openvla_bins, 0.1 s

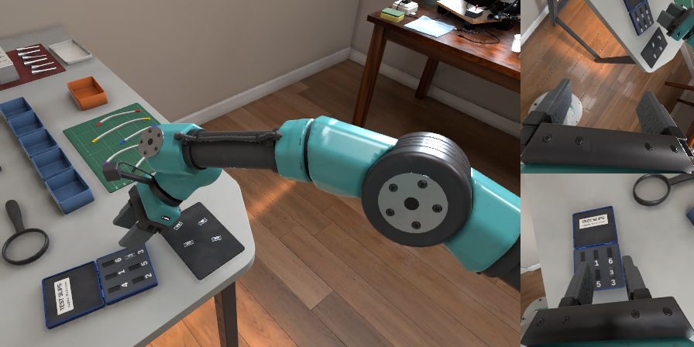R -246 108 688, -69 70 19, -45 -62 64, 43. L -80 243 310, -31 26 92, 33 -87 36, 94. Camera 643, 2 -72 -69

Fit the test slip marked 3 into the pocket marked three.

136 118 124 127 129 127 224 128 128 128 128 128 128 255
